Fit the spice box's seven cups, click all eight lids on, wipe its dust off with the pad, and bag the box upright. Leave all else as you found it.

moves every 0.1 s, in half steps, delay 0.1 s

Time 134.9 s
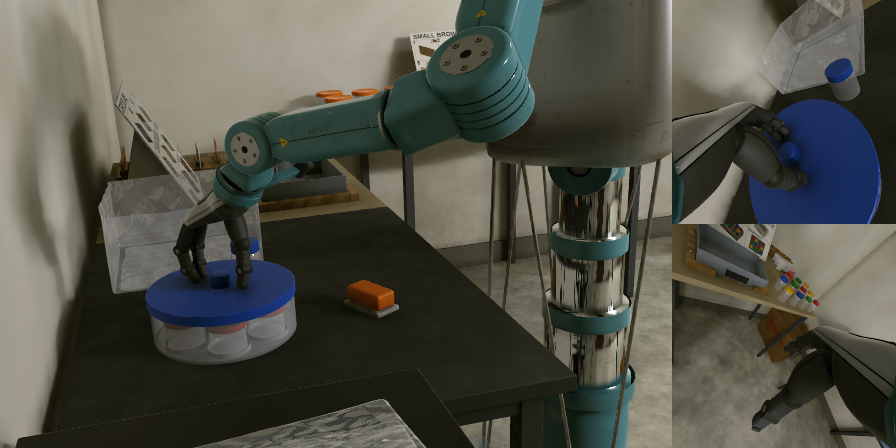C517 R590580692500600500418500557096t515488623i521606624m504606625e668534636 L450594491500600500585500447059t515490624i524415626m506417626e532529445

Lt500496500i500504500m500505500
Lt500496500i500505500m500505500
Lt500496500i500505500m500505500
Lt500496500i500505500m500505500
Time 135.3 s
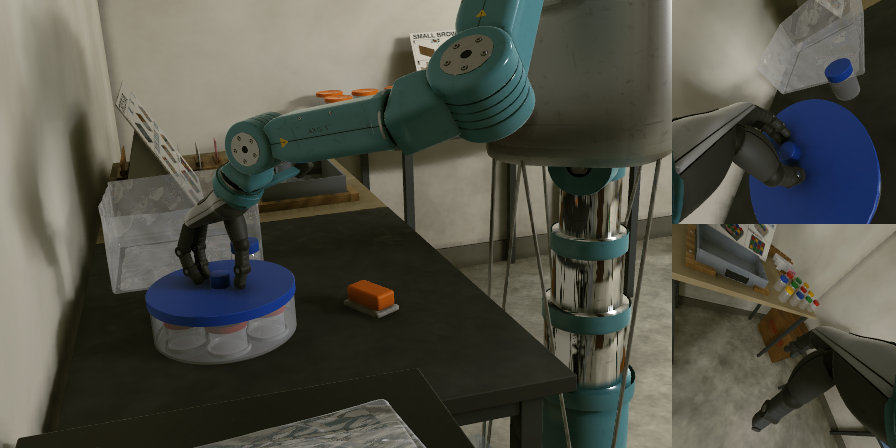C517 R590580692500600500418500557096t515488623i521606624m504606625e668534636 L450594491500600500585500447049t515485624i524421626m506422626e532529445

Lt500496500i500505500m500505500
L500502500t500496500i500506500m500505500
Lt500496500i500506500m500505500
Lt500496500i500506500m500505500
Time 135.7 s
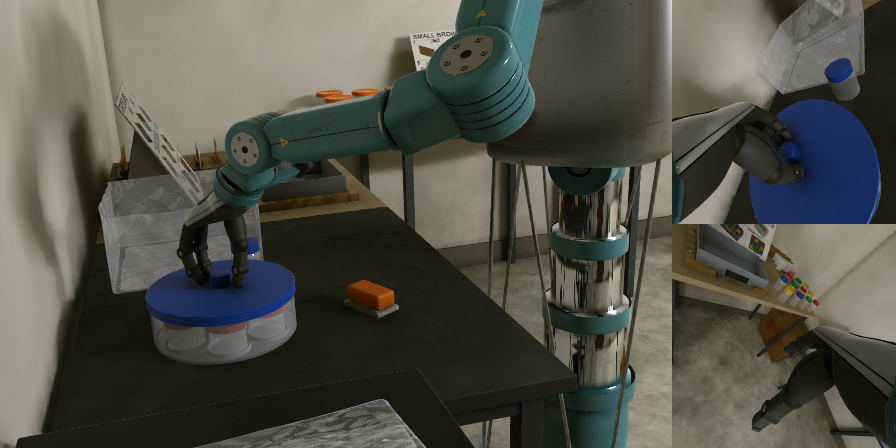C517 R590580692500600500418500557096t515488623i521606624m504606625e668534636 L450594491500600500585500447038t515480624i524427626m506427626e532529445

Lt500496500i500507500m500505500
Lt500496500i500507500m500505500
Lt500496500i500507500m500505500
Lt500496500i499508499m501505500
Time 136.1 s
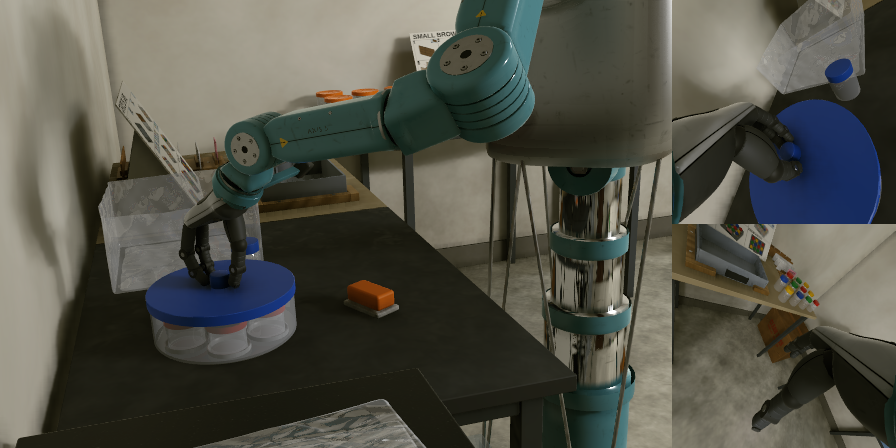C517 R590580692500600500418500557096t515488623i521606624m504606625e668534636 L450594491500600500585500447029t515477624i524432626m506433626e532529445

Lt500496500i499508499m501506500
Lt500495500i500508500m500501500
Lt500493499i499504499m500503499
Lt502478493i498510496m499510495
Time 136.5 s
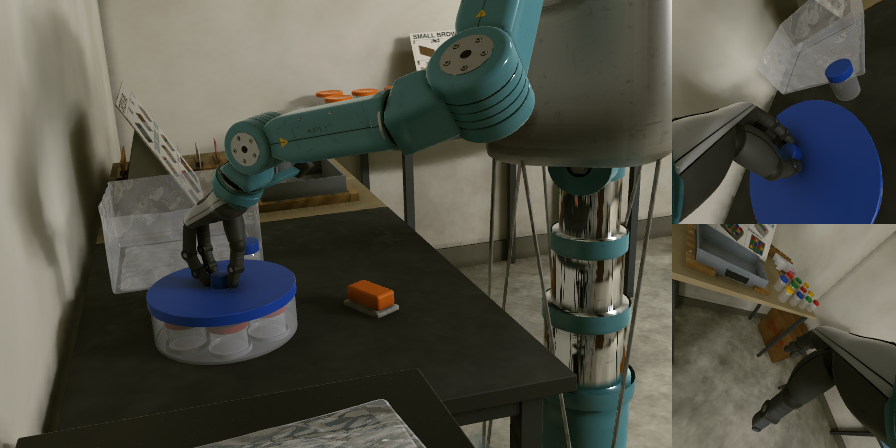C517 R590580692500600500418500557096t515488623i521606624m504606625e668534636 L450594491500600500585500447022t515474625i524438627m506436626e532529445

Lt503466486i497516493m499516492
Lt504463483i497519492m499517491
Lt504463483i497520492m499519491
L500498500
L499482502
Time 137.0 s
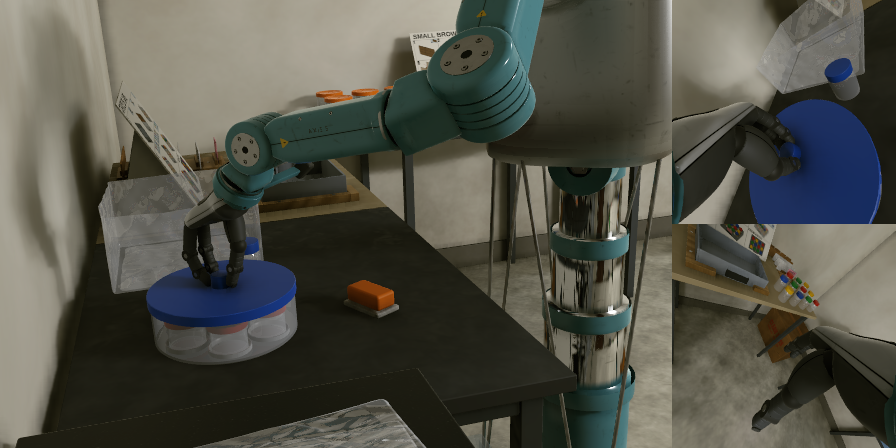C517 R590580692500600500418500557096t515488623i521606624m504606625e668534636 L450594491500600500585500447018t516471624i525438625m507437625e532529445

L497460505
L493432514
L491416528
L485410541
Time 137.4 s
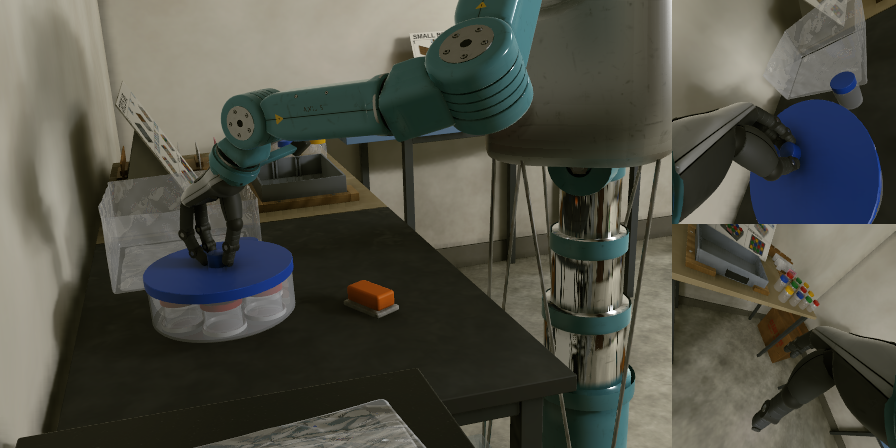C517 R590580692500600500418500557096t515488623i521606624m504606625e668534636 L449582494500600500585500447018t515471624i526438625m507437625e530525443

L481410550
L479412558
L479418565
L476430573
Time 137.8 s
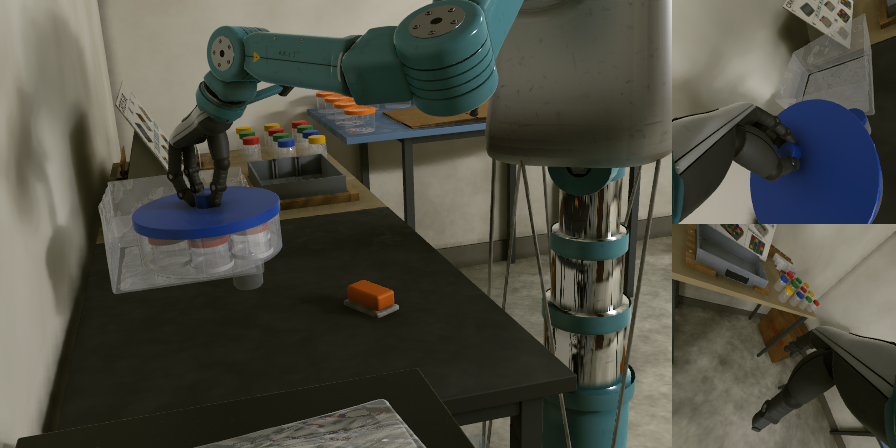C517 R590580692500600500418500557096t515488623i521606624m504606625e668534636 L446566504500600500585500447018t515471624i526438625m507437625e523521444

L471444579
L468462589
L466478595t506464484i494520492
L465488599
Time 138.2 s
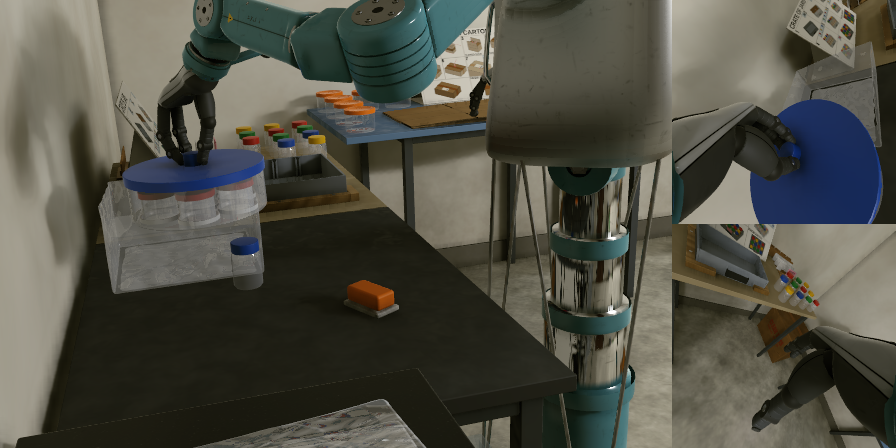C517 R590580692500600500418500557096t515488623i521606624m504606625e668534636 L439557524501600499585499448018t515471624i525438625m507437625e505520456

L464492601
L464492601
L466492602
L467494601
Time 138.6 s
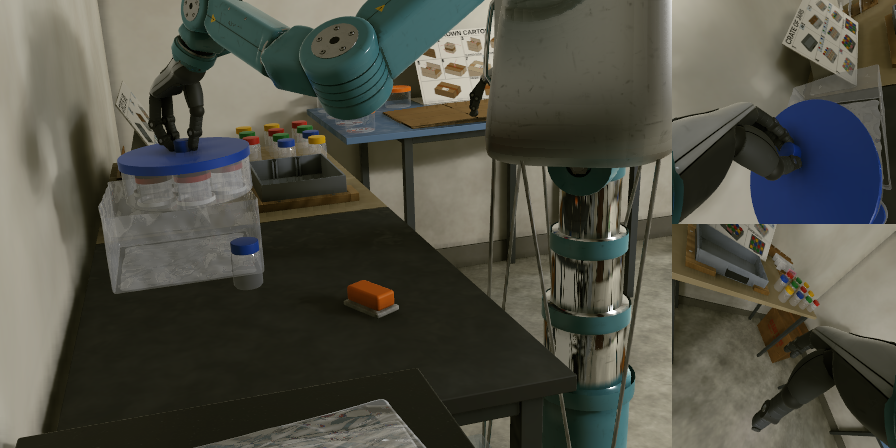C517 R590580692500600500418500557096t515488623i521606624m504606625e668534636 L431556545501600499585499447019t518471624i522437626m506438625e496526478

L466496598t502464483i498522491m499518491
L469498587
L475502574
L482508553t501464483
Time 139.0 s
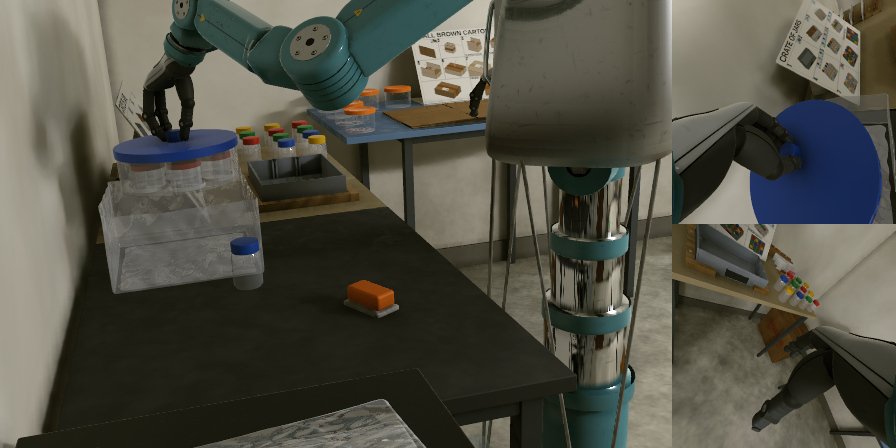C517 R590580692500600500418500557096t515488623i521606624m504606625e668534636 L426556562501600499585499447018t518471624i522437626m505438625e491526493

L489510531
L496506514
hold
L500498500t500464483
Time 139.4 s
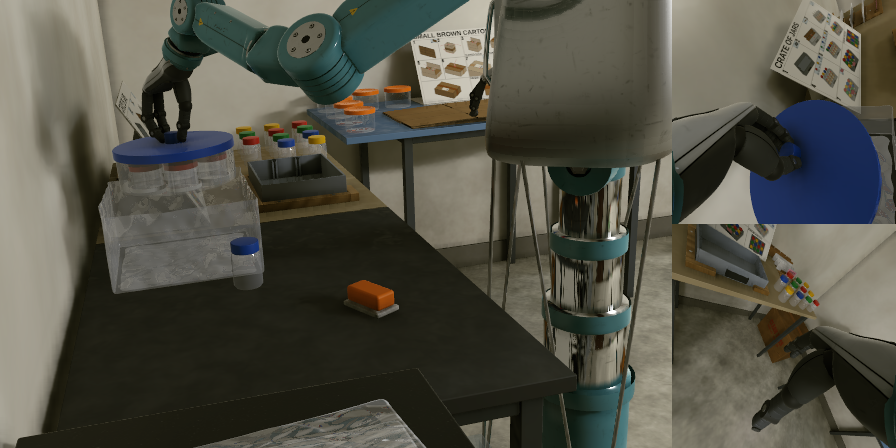C517 R590580692500600500418500557096t515488623i521606624m504606625e668534636 L424558568500600500585499447018t517471624i522437626m505438625e490525502

hold
hold
hold
hold
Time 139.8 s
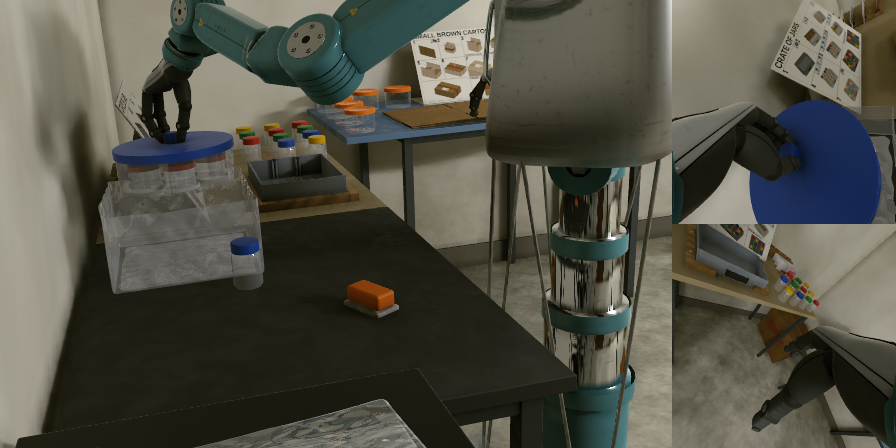C517 R590580692500600500418500557096t515488623i521606624m504606625e668534636 L423558568500600500585500447018t516471624i522437626m505438625e491525502

L500516500
L500538500
L500560500
L500574500t500464484
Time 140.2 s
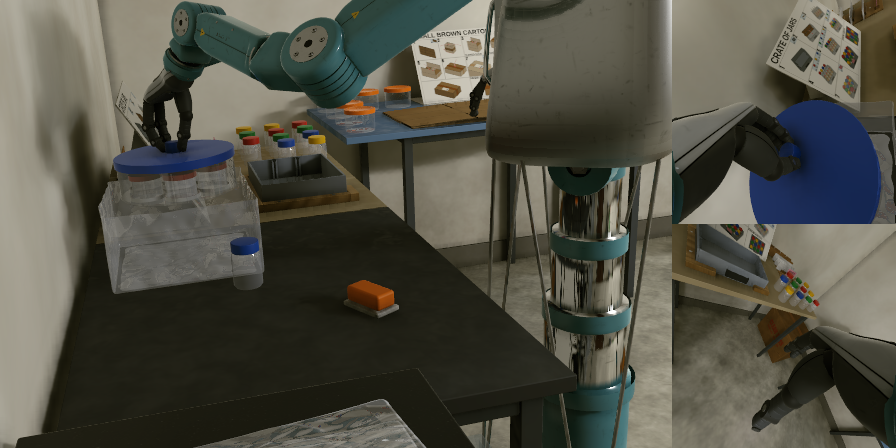C517 R590580692500600500418500557096t515488623i521606624m504606625e668534636 L423566568500600500585500447018t516471624i522437626m505438625e492527502

L500584500
L500588500
L499580502
L502570501
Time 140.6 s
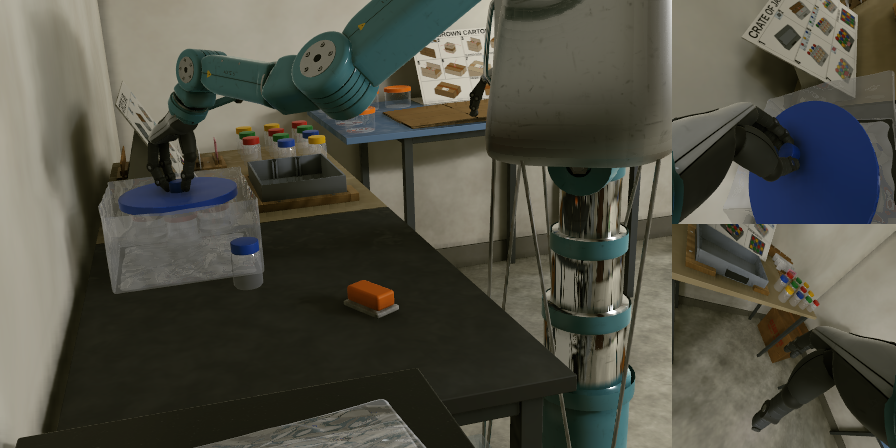C517 R590580692500600500418500557096t515488623i521606624m504606625e668534636 L423584568501600500585499447018t513471624i522438626m505437625e496532505

L500554500
L500540500
L500524500
L502514501
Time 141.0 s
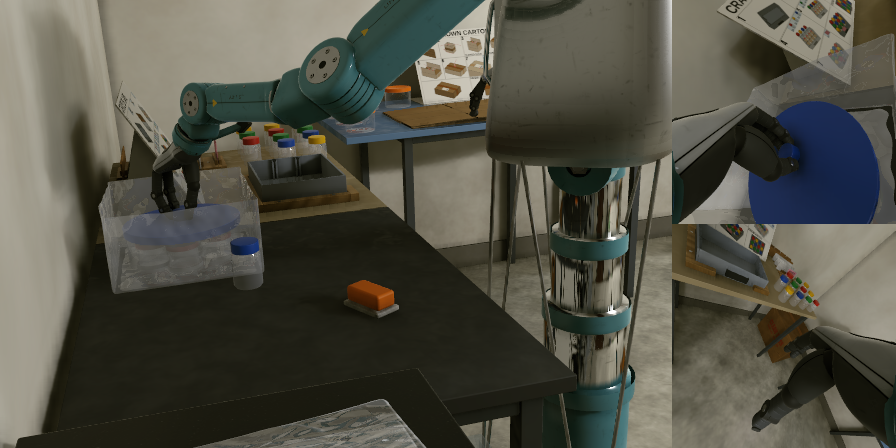C517 R590580692500600500418500557096t515488623i521606624m504606625e668534636 L423593568500600500585500447018t512471624i522438626m505437625e497533508

L500506500
Lt505464484i498520492
hold
hold
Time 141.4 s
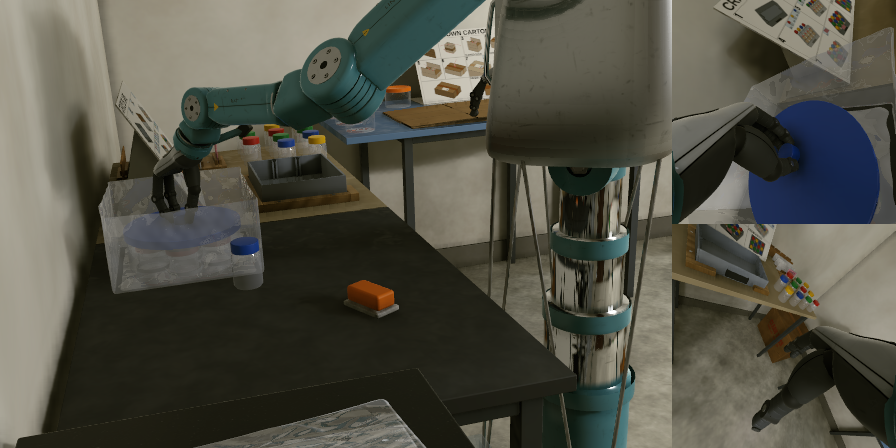C517 R590580692500600500418500557096t515488623i521606624m504606625e668534636 L423594568500600500585500447018t512471624i524439625m505438625e497533508

hold
hold
Lt502480494i498510497m500510496
Lt499500500i500501500m500501500
Lt500501500i500499500m500499500
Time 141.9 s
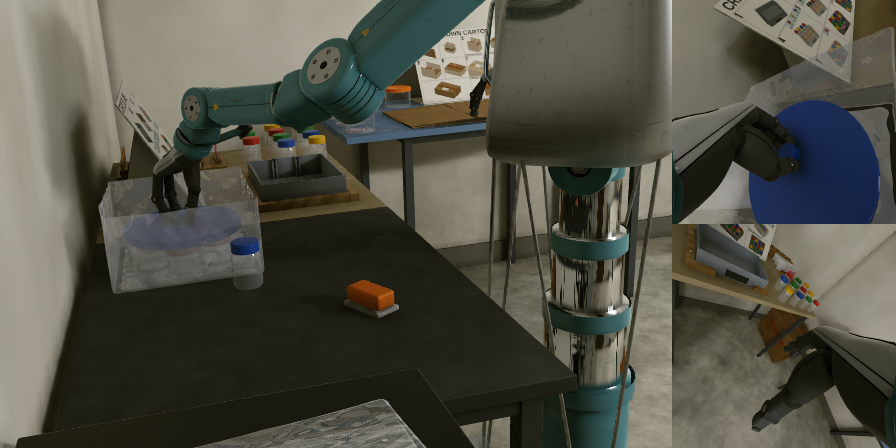C517 R590580692500600500418500557096t515488623i521606624m504606625e668534636 L423594568500600500585500447019t513472624i524439626m505438625e497533508

Lt500501500i500498500m500498500
Lt500500499i500497500m500498500
Lt500501500i500497500m500497500
L500500500t501506500i500489500m500492500
L500496500t503512500i500482500m501484500
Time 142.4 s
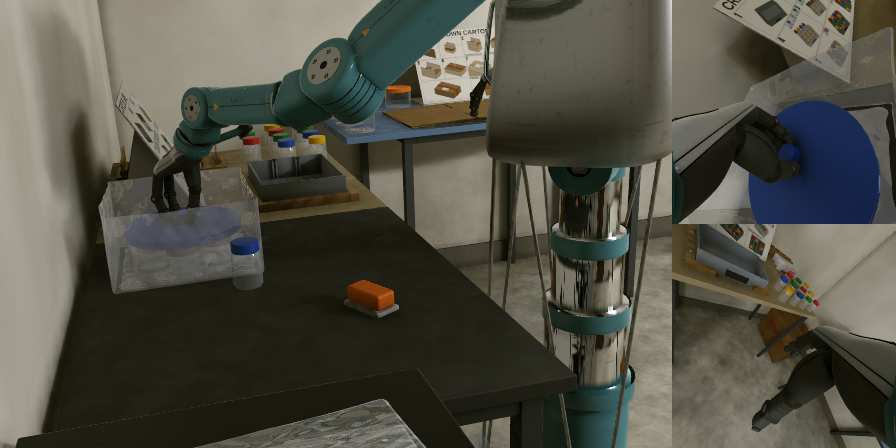C517 R590580692500600500418500557096t515488623i521606624m504606625e668534636 L423594568500600500585500447028t512476624i524434625m505433625e497533508

L500480500t503513500i500479499m501485500
L500460500t502508500i500490500m501492500
L500436500t500502500i500499500
L504420498
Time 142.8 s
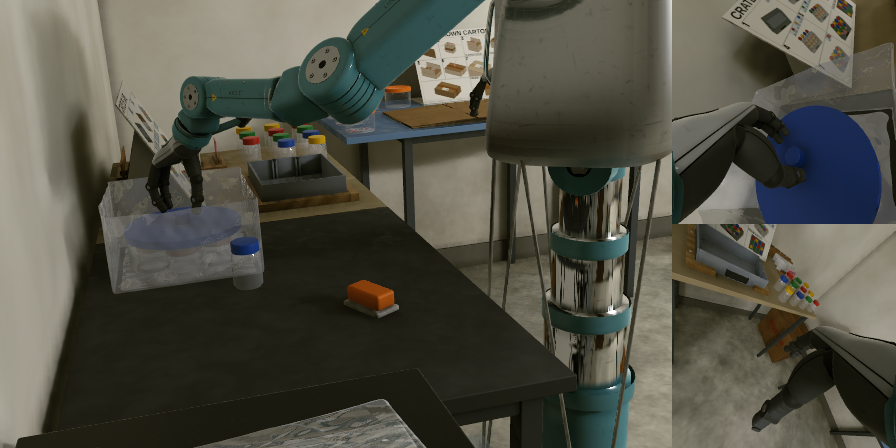C517 R590580692500600500418500557096t515488623i521606624m504606625e668534636 L423586568500600500585500447054t515488624i524417625m506419626e496533506

L523414487t500499500
L547420476
L565434467
L579448461
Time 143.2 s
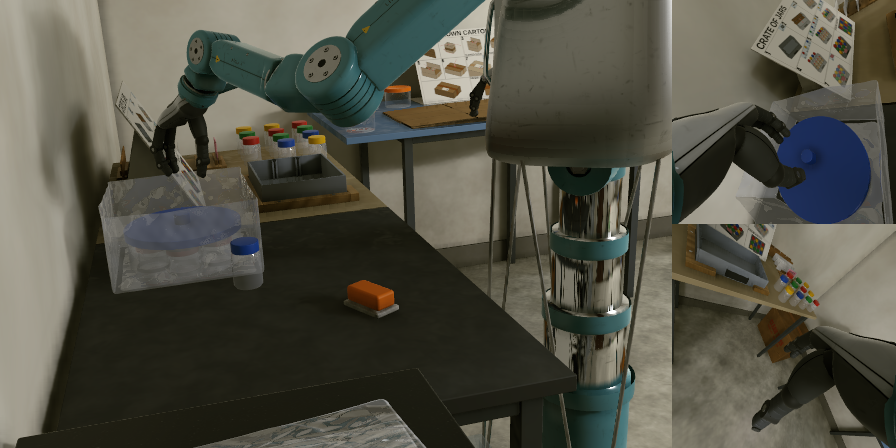C517 R590580692500600500418500557096t515488623i521606624m504606625e668534636 L430571565500600500585500447052t515487624i524419625m506420626e496532498

L585458458e519504424
L585462458e520498427
L580466459
L573468462
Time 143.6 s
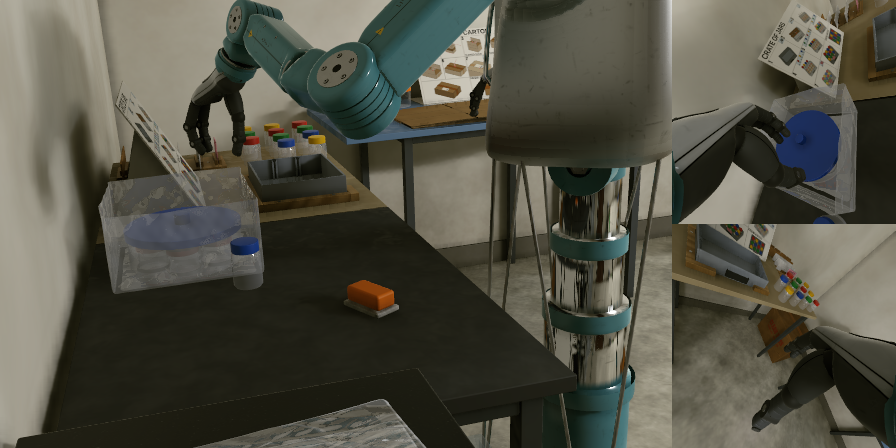C517 R590580692500600500418500557096t515488623i521606624m504606625e668534636 L449561555499600500585501447052t515487624i524419625m506420626e501533479

L558476471
L542484480
L522492488
hold
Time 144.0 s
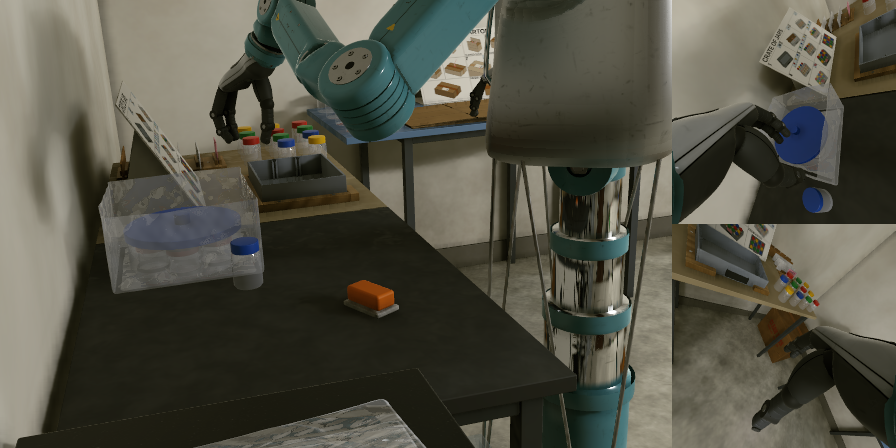C517 R590580692500600500418500557096t515488623i521606624m504606625e668534636 L459557550500600500585500447052t515487624i524419625m506420626e504532472

L500500500
hold
hold
hold
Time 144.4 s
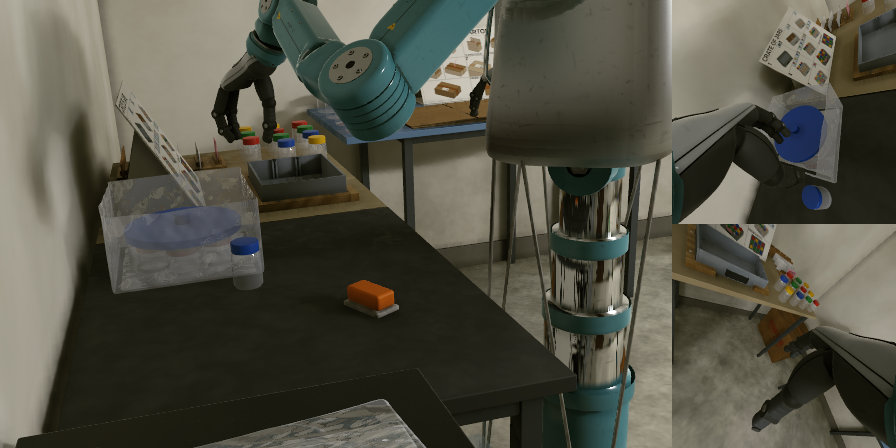C517 R590580692500600500418500557096t515488623i521606624m504606625e668534636 L459557550500600500585500447052t515487624i524419625m506420626e504532472

hold
hold
hold
hold
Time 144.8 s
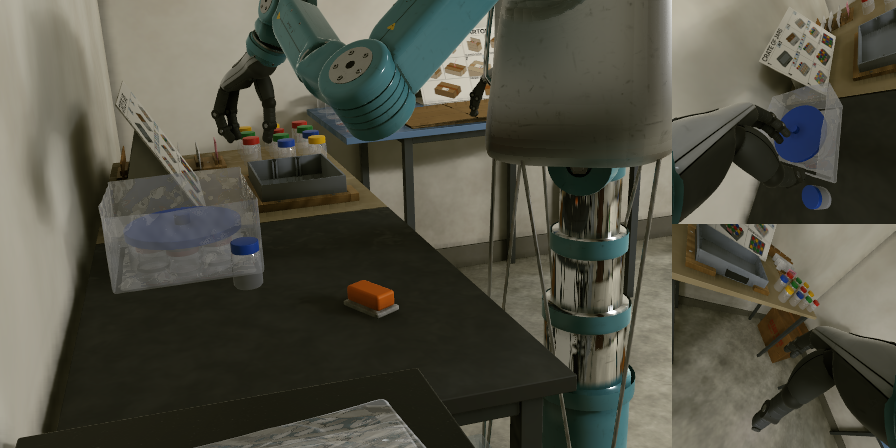C517 R590580692500600500418500557096t515488623i521606624m504606625e668534636 L459557550500600500585500447052t515487624i524419625m506420626e504532472

done
